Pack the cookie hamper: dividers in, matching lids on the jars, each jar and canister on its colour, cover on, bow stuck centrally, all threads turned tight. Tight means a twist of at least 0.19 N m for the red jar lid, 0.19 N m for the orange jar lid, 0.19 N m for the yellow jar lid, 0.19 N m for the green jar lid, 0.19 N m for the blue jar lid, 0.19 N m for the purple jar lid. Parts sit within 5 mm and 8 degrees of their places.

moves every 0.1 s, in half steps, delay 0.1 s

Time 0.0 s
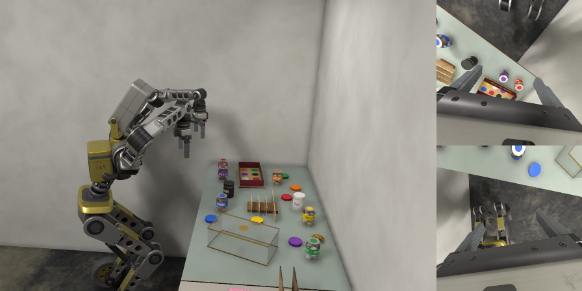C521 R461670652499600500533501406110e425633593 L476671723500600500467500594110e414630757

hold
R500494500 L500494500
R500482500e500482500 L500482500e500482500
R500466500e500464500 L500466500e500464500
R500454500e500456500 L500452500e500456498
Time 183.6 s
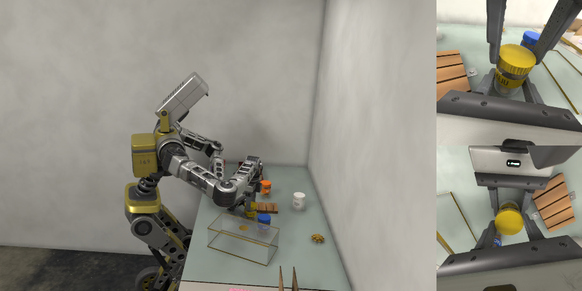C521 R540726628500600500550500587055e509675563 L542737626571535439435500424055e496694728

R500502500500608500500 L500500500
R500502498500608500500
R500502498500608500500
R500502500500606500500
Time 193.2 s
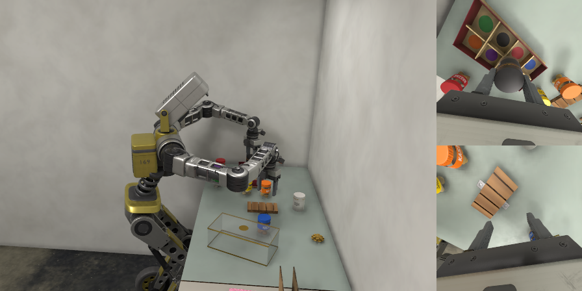C521 R559713640500600500577500436073e521667579 L551712741500600500551500414055e485647768

L527500542500474500500
L515498517500488498500
hold
hold
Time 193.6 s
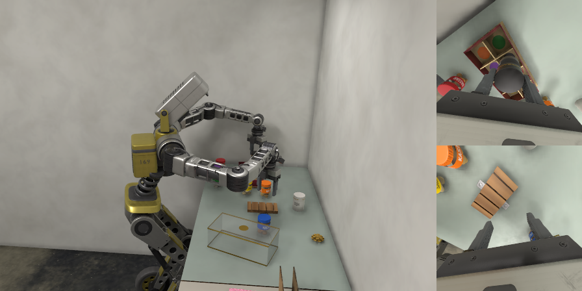C521 R559713640500600500577500436073e521667579 L558712752500600500570500429055e487649765

hold
L500514500
L500528502
L500540502
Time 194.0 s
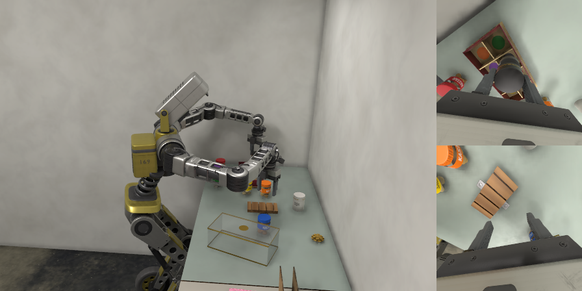C521 R559713639500600500577500436073e521667579 L558714752500600500570500428055e487650765

L500542502500498500500
L500544500
L500540500
L500532500
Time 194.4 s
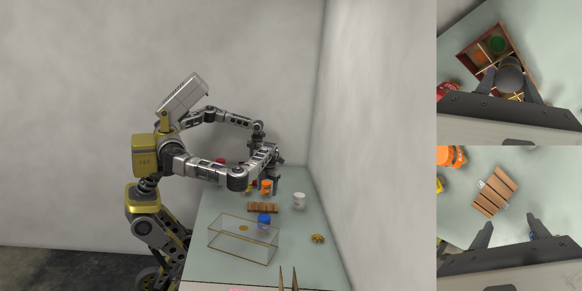C521 R559713640500600500577500436073e521667579 L558723752500600500571500429055e488655766

L500520500
hold
hold
L500502500500500500510
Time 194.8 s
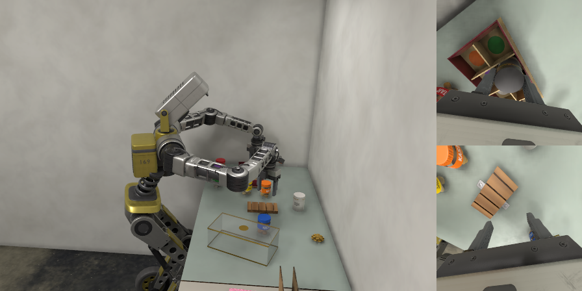C521 R559713640500600500577500436073e521667579 L558728752500600500570500429055e488657766

hold
hold
hold
L500498500
L500488500
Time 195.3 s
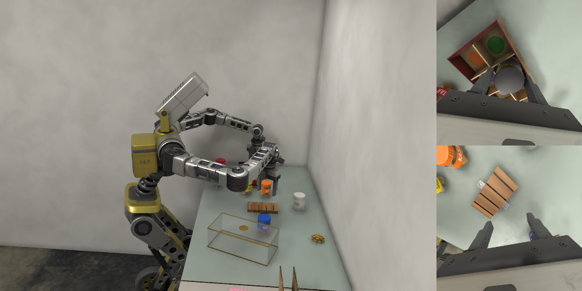C521 R559713639500600500577500436073e521667579 L558728752500600500570500429065e488657765

L500474500e500480498
L498452496
L497434488
L490432467
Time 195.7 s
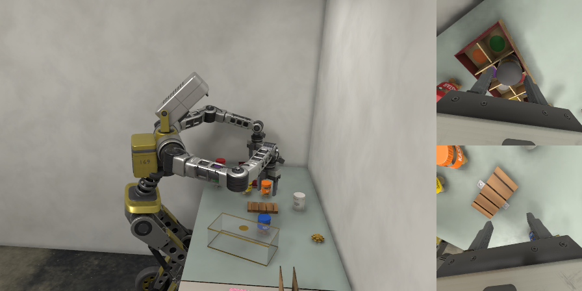C521 R559713639500600500577500436073e521667579 L557720751500600500570500429065e488653765

L484442445
L478464416e501468488
L471484396500500500507e507472480
L467496388e512478475
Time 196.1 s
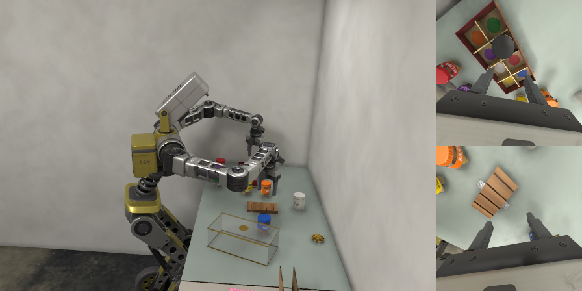C521 R559713640500600500577500436073e521667579 L553710737500600500570500429067e487646765

L468500386e516482467
L466502385
L468504386
L469512394
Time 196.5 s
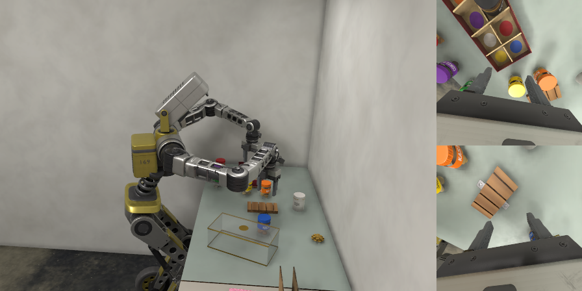C521 R559713639500600500577500436073e521667579 L546710712501600500571500429072e490642758

L472520406e523500451
L480522435e519500459
L489518461
L495512482
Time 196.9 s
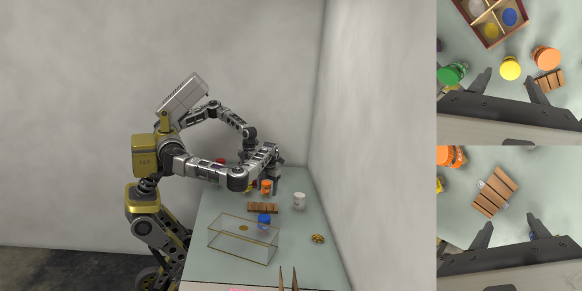C521 R559713639500600500577500436073e521667579 L541714694500600500571500429072e495642748

hold
hold
hold
hold
L500516502
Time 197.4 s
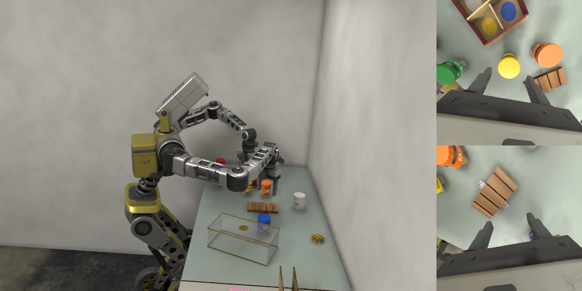C521 R559713640500600500577500436073e521667579 L541715693500600500571500429072e496642747

L500536502500502502500
L502558500
L502566500500500500500
L498550500
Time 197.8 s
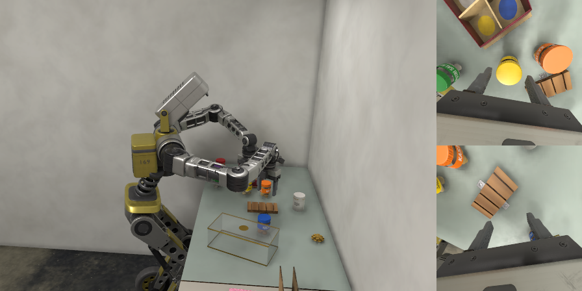C521 R559713639500600500577500436073e521667579 L541724693499600500570500428072e497647746

L498526500e504508494
L500510500
L502502500500500500460
L500500500500500500460
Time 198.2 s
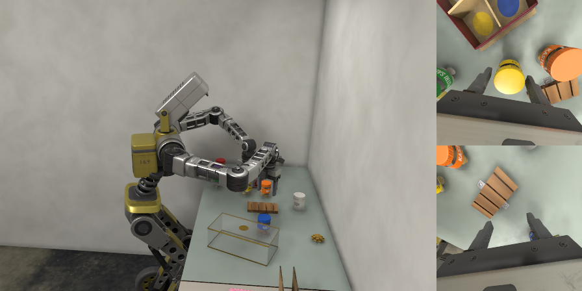C521 R559713639500600500577500436073e521667579 L541729693500600500570500429071e498650746

L500500500500500500460
L500500500500500500490
L500498500500500500490
L500488500500500500490
L500474502
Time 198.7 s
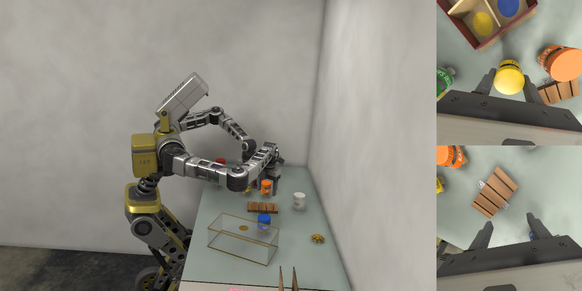C521 R559713639500600500577500436073e521667579 L541729693500600500570500429056e498650746

L501452514
L502430530
L502418558e469456542
L502418584e460458555
